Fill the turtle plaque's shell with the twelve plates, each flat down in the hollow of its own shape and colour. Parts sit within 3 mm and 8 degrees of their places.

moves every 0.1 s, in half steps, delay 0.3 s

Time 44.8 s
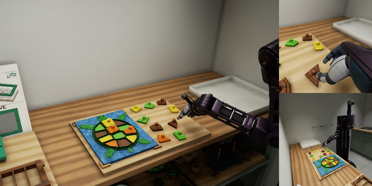C527 R553652500447581525543500591015t513520604i513559605m506537562r491534555l482533550e627629438

R479530508500500500500t500504500i500496500
R484524504
R489514501i500495500
R494506500t500503500i500495500
R498502499t499503500i500495500
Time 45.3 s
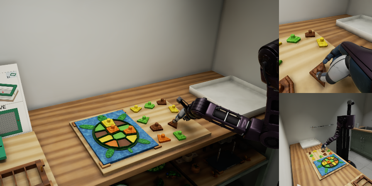C527 R549658502447581524542501591012t513522604i513557605m506537562r491534555l482533550e623630439

Rt499503500i500495500
Rt500504500i501495500
Rt500502500i500497499l501500500
Rt501504499i501496498m500500498r500500498l501501499
R499498498t501506498i501493498m500500497l501500498
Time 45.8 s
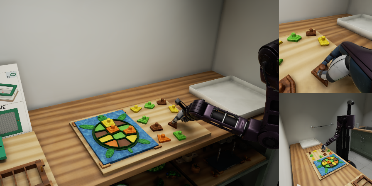C527 R548660503446581524542500591006t512525604i513551606m506537562r491534555l482533550e622630439

R497488497500498500500i501494499r500500498
R490474497500494500500t500506499m500500498r500500498l500500498e501496517
R478466496500486500500e500494529
R466464496500480500500e496492536
R454468495500472500500e491490543
R443472494502466501500e488488549
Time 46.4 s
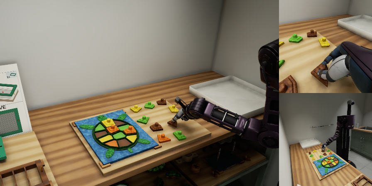C527 R547657502446581523540501592005t513526604i513550606m506537559r491534553l482533548e622630441

R439478494502464501500e485486552
R439486494500464500500
R440492493500462500500
R440494493500462500500
R437496494500462500500
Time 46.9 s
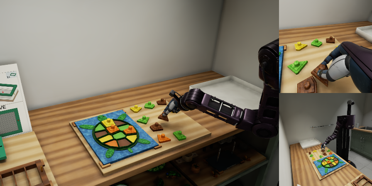C527 R534649501442581509515500599005t513526605i513550606m506537558r492534552l482533547e620627452

R437498494500462500500
R437500494500462500500e468468559
R437500494500462500500e465462561
R437500494498462501500
R435500493498462501500
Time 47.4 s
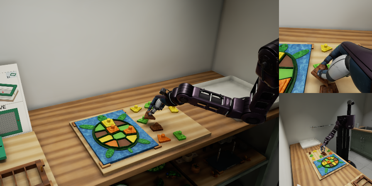C527 R517648499443581488480500598005t512526605i513550606m506537558r492534552l482533547e613622466

R435502493500462500500
R436504491500462500500
R438506492500464500500
R443508494500468500500
R457512496499474502500
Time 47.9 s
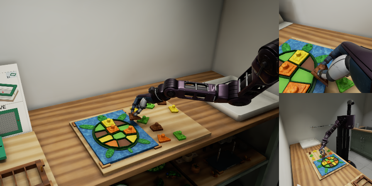C527 R500649497451581468447501585005t512526605i513550606m506537558r492534552l482533547e601611481

R471514498501482502500
R485508500
R496500499500498500500
Rt502505499m500500499r500501499l500501499
hold
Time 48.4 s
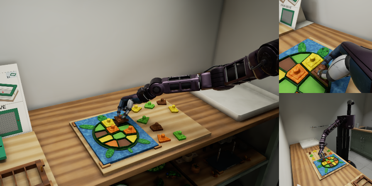C527 R487652496460581456426500567005t512526605i513550606m506537558r492534552l482533547e586600487

R501500498
hold
R501500498500502500500
R499502498502504501500
R499506498
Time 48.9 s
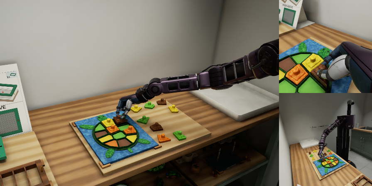C527 R486653496461581456425500566005t514526605i513550606m506537557r492535551l482534546e585600487

R499510498
R501512498
R501510498
R501506496t500503499i500497499
R501502496t500501500i500501500
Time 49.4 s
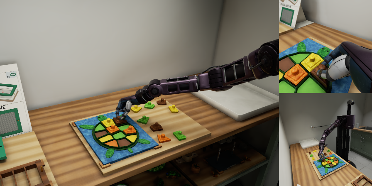C527 R485654496460581457427499568005t514526605i513550606m506537557r492535551l482534546e584601486

Rt500498500i500502500
Rt500496500i500504500
Rt500491500i499510500m500500501r500500501l500500501
Rt499495500i499511499m500500502r500500502
Rt499498500i499510499l500500501
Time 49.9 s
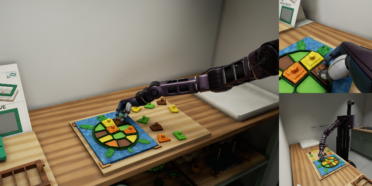C527 R486656496460581457426499568006t514525605i513551606m506537557r492535551l482534546e584602486

Rm499500502r500500502l500500501
R502492499i500499500m499500503l500500501
R509480498500502500500i500496501l500500501
R526472495r500500501l500500501
R552472486501502498500m500500501
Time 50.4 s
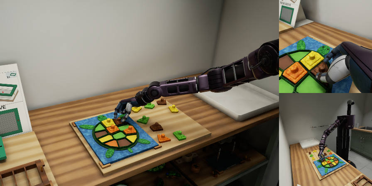C527 R486656496460581457426500568018t513519605i512563605m506537560r492535553l481534547e584602486

R577476481501504498500
R594482478500506500500r500499501
R602488478500506500500
R606496479500506500500l501499502
R604500479500506500500e604498481
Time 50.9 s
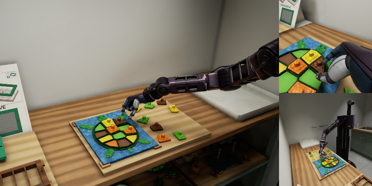C527 R496650494460582459428500570016t513519605i512559606m505537562r492535554l481534548e597602488

R606500479501504498500l501499501e601492476
R606502479501504498500e601488467
R606504479500506500500
R602506478498506499500
R598508479499504498500
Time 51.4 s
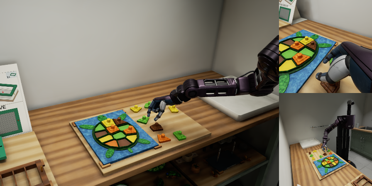C527 R524648490457582462432499574016t513519605i512559606m505537562r492534555l482533550e625603483

R582510483501504498500
R558512486
R534512491500502500500
hold
R501502496
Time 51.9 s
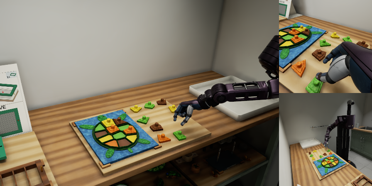C527 R551650485456582464436500577016t513519605i512559606m505537562r492534555l482533550e649598471

hold
hold
R492512491
R485524487
R484530485
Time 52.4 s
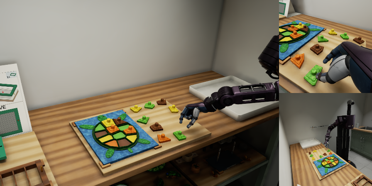C527 R555652484456582465437500578016t513519605i512559606m505537562r492534555l482533550e653597468

R484530485t500507500i500493500
R486524485
R490516491t500506499i501492499
R495508494t500506499i501492499
Rt500505500
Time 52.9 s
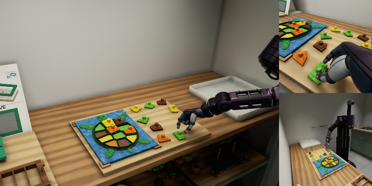C527 R552658481456582464437500578014t513521605i512558606m505537562r492534555l482533550e650603465

Rt500503499i500497499
Rt500504498i500495498m500500498r500500498l500500498
Ri501495498m500500497
Rt500504499r500500497l500500498
R499498498m500500497l500500498
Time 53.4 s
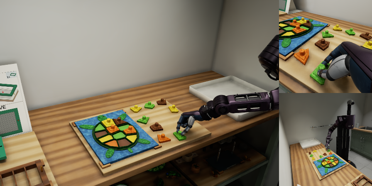C527 R551660480456582464437500578005t513527605i513551606m505537562r492534555l482533550e649605464

R497488497
R494474498500502500500
R486458498500510500500i500497499r500501499l500501499
R477448500500518500500
R465448500500524500500e473540477
R456456500500530500500e455552474
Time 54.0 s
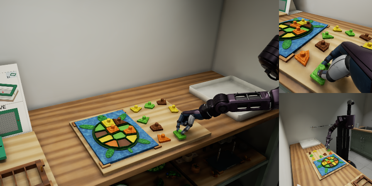C527 R551657480456582465437500578005t513526604i513550605m505537558r492534552l482533547e649605465

R450468500500534500500e440556476
R450478500500536500500e434550483
R450488500500538500500e428544489
R448494501500538500500e424538490
R448496501501538498500e416540479
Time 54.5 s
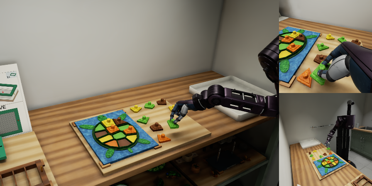C527 R541645481449582476458500591005t512526604i513551605m505537558r492534551l482534546e640616458

R448498499502536499500e412540468
R448498499502536501500e411536457
R449498502502536501500e399536426
R449500502500538500500e387532396
R449502497500538500500e385516395
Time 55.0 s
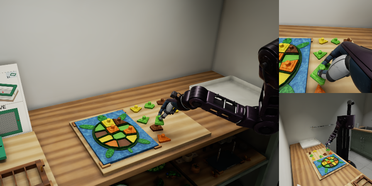C527 R527643483444582495492500600005t512526604i513551605m505537558r492534551l482534546e619627453

R449502497501536498500e391498416
R450500500501536498500e398486436
R449500502500536500500e401478446
R449502502502536501500e405468453
R450504500502536501500e409460463
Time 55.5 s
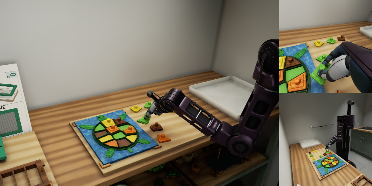C527 R513643484445582514526501597005t512526604i513551605m505537558r492534551l482534546e590633430

R450510500500538500500e412454474
R452520500500536500500e417452486
R456526501502532499500e426452495
R468532501502522501500e448462501
R482534499500514500500e466472502
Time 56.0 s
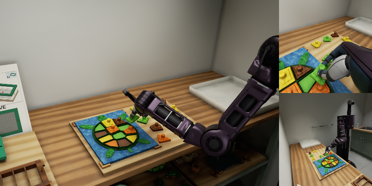C527 R500645486453582532558501582005t512526604i513551605m505537558r492534551l482534546e565624419

R494520498e483486501
hold
hold
hold
R502500499
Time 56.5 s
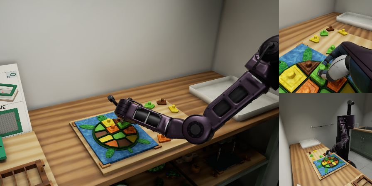C527 R492653486461583541572500570005t512526604i513551605m505537558r492534551l482534546e552615419

hold
R502502499
R502506499499502502500t501504499e495494494
R502510499e493492494
R502510499500500500500e497496497
R502508499
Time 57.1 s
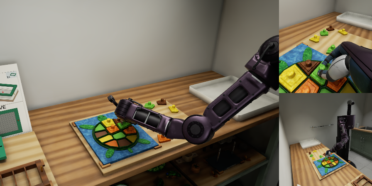C527 R492653486461583541572500570005t512526604i513551605m505537558r492534551l482534546e552615419

R501506498t500502500i500498500
Rt499500500i500499500
R502500499t500498500i500502500
Rt500496500i500504500
Rt500493500i499508500m500500501r500500501l500500501
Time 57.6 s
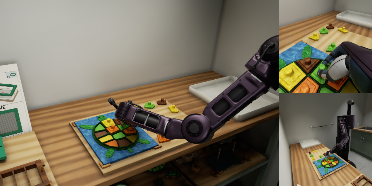C527 R492656486461582541572500569005t513526604i513551605m505537558r492534551l482534546e551614418

R501500498i500507500m500500502r500500502l500499502
Rt500495500i500504500l501499502
Rt500499500m500500502r500500502l501499502
Rt500501500i499502500m500500502r500500502
Rl500500502
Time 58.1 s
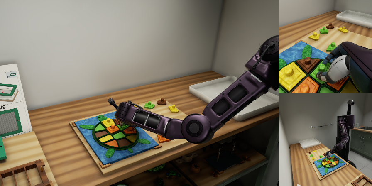C527 R492656486461582541572500569014t513520605i513557605m505537559r492534552l482534547e551614418

R504498501
Rm500500501
Ri500499500
Rr500499501
hold
R502496499
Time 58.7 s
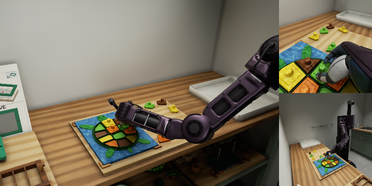C527 R492656487461582541572500569015t513520605i513559605m505537562r492534555l482533550e551614418

R504486501500496500500
R506476508500490500500
R519472528500482500500
R532474547501476502500
R539478559501468502500
R542484562502464501500
R543490565501462502500
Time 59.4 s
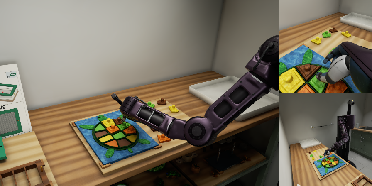C527 R495651491457583536565501576015t513520605i513559605m505537562r492533556l482533550e553616417

R543496567501462502500
R541498566501462502500
R539498564501460502500
R539498564501460502500
R539498566499462502500
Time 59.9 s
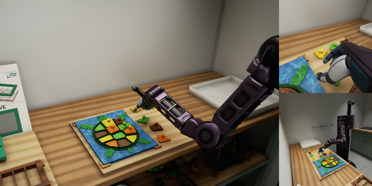C527 R505649508446581520536501593015t513520605i513559605m505537562r492533556l482533550e565624425

R539500564499462502500
R539500566499460502500
R539502566499460502500
R539504564499462502500
R538506561499464502500
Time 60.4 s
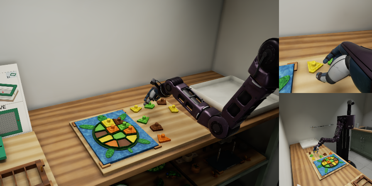C527 R515649525441581500500500600015t513520605i513559605m505537562r492533556l482533550e582628447

R535508558499466502500
R528512546498472501500
R519512533500482500500
R510506515500490500500
hold
